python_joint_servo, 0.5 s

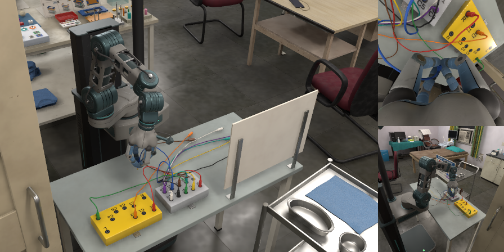R joints 68 -76 8 112 24 61 87, 451 -188 161, -2 -20 -98, -17 -96 20, 5, tips 0 -14 156, 11 0 155, 0 11 156, -14 0 156. Torso joints 579. Base. Camera 1520 -892 1289, -60 53 -60, 63 77 5
arm.servo_j([1.182, -1.327, 0.144, 1.947, 0.421, 1.068, 1.518])
arm.gripper.move(0.005)
arm.move_thumb(0.000, -0.014, 0.156)
arm.move_index(0.011, 0.000, 0.155)
arm.move_middle(0.000, 0.011, 0.156)
arm.move_ring(-0.014, 0.000, 0.156)
torso.move(0.579)
base.move(0.000, 0.000, 0.000)

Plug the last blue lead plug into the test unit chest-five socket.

arm.servo_j([1.308, -0.900, 0.553, 1.505, -0.070, 1.134, 1.387])
arm.gripper.move(0.000)
arm.move_thumb(0.000, 0.008, 0.142)
arm.move_index(-0.017, -0.002, 0.135)
arm.move_middle(0.000, -0.020, 0.133)
arm.move_ring(0.017, -0.002, 0.134)
torso.move(0.580)
